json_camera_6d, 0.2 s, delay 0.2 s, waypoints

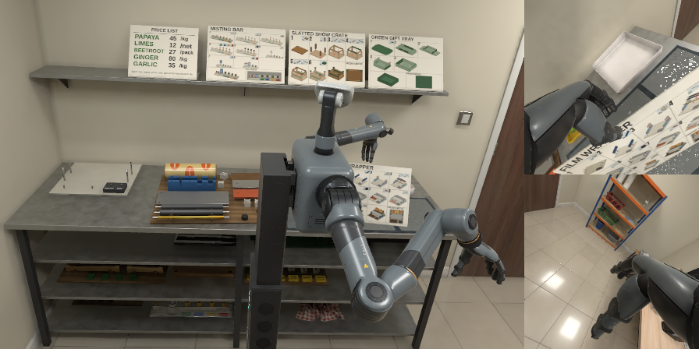R 645 301 1269, -6 90 43, 100 3 6, 96, tips 17 -13 122, 29 106 123, 6 107 125, -18 107 121. L 563 -79 2172, -7 99 14, -12 13 -98, 30, tips 17 -24 123, 26 -70 125, 6 -70 125, -15 -70 121. Base. Camera 1131, 6 -90 -43
{"right": {"position": [0.645, 0.301, 1.269], "rotation": [-0.045, -0.431, 0.901, 0.997, 0.033, 0.065], "gripper": 0.096, "thumb": [0.017, -0.013, 0.122], "index": [0.029, 0.106, 0.123], "middle": [0.006, 0.107, 0.125], "ring": [-0.018, 0.107, 0.121]}, "left": {"position": [0.563, -0.079, 2.172], "rotation": [0.991, 0.085, -0.106, -0.116, 0.133, -0.984], "gripper": 0.030, "thumb": [0.017, -0.024, 0.123], "index": [0.026, -0.070, 0.125], "middle": [0.006, -0.070, 0.125], "ring": [-0.015, -0.070, 0.121]}, "base": [0.000, 0.000, 0.000]}

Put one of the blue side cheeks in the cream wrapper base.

{"right": {"position": [0.645, 0.301, 1.269], "rotation": [-0.054, -0.431, 0.901, 0.997, 0.030, 0.074], "gripper": 0.096, "thumb": [0.017, -0.013, 0.122], "index": [0.029, 0.106, 0.124], "middle": [0.006, 0.107, 0.125], "ring": [-0.018, 0.107, 0.121]}, "left": {"position": [0.566, -0.115, 2.157], "rotation": [0.991, 0.086, -0.105, -0.116, 0.142, -0.983], "gripper": 0.030, "thumb": [0.017, -0.023, 0.123], "index": [0.025, -0.070, 0.125], "middle": [0.006, -0.070, 0.125], "ring": [-0.014, -0.070, 0.121]}, "base": [0.000, 0.000, 0.000]}
